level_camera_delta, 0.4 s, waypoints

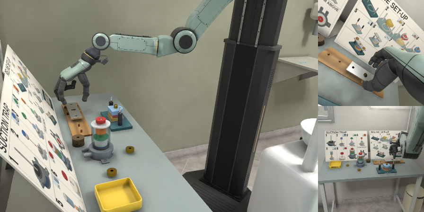R -324 428 1045, 1 100 0, -91 1 -42, 63, tips 19 15 148, 31 97 150, 8 97 150, -13 48 79. Base. Camera 1325, 3 38 92, 100 -7 0

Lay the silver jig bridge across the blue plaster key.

R495516501500500501500t500501500i500499500m500499500r500500500 B500500500
